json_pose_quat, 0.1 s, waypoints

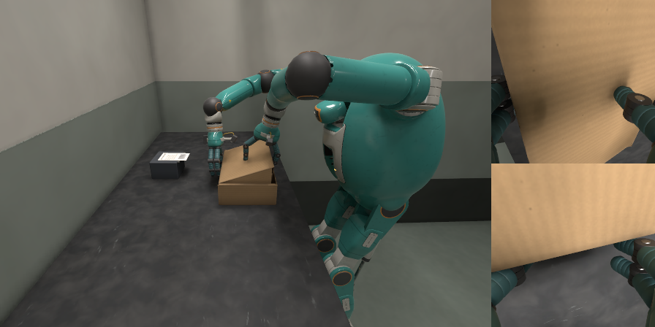R 552 -10 61, -5 21 -98, 15 97 20, 74, tips 0 -46 145, 12 45 147, -12 44 147. L 399 21 113, 22 -15 -96, 97 -4 23, 80, tips 0 48 145, 12 -49 146, -12 -48 147. Base. Camera 486 882 495, -4 -91 -42, -100 4 1
{"right": {"position": [0.552, -0.010, 0.061], "rotation": [0.034, -0.072, -0.992, -0.101], "gripper": 0.074, "thumb": [0.000, -0.046, 0.145], "index": [0.012, 0.045, 0.147], "middle": [-0.012, 0.044, 0.147]}, "left": {"position": [0.399, 0.021, 0.113], "rotation": [0.132, 0.721, 0.680, 0.028], "gripper": 0.080, "thumb": [0.000, 0.048, 0.145], "index": [0.012, -0.049, 0.146], "middle": [-0.012, -0.048, 0.147]}, "base": [0.000, 0.000, 0.000]}

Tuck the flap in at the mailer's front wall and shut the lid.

{"right": {"position": [0.550, -0.009, 0.060], "rotation": [0.030, -0.070, -0.992, -0.105], "gripper": 0.073, "index": [0.012, 0.045, 0.146], "middle": [-0.012, 0.044, 0.146]}, "left": {"position": [0.398, 0.023, 0.108], "rotation": [0.124, 0.720, 0.682, 0.023], "gripper": 0.065, "thumb": [0.000, 0.045, 0.145], "index": [0.012, -0.043, 0.146], "middle": [-0.012, -0.043, 0.147]}}
